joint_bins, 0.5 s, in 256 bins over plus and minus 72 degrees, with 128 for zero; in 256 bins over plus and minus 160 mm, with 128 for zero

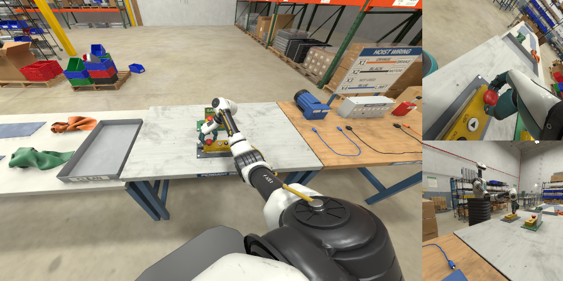R joints 43 22 65 54 -101 -72, 555 -313 74, 0 -1 -100, 30 95 -1, 34, tips 14 21 124, 24 69 126, 6 70 125, -10 41 59, -21 41 53. Torso joints 423. Base. Head -30 45. Camera 65 -45 648, 61 -35 -71, -50 -87 0

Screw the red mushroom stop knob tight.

100 119 170 75 157 226 50 129 129 128 128 128 128 128 127 127 128 129 127 127 129 126 128 128 128 128 128 128
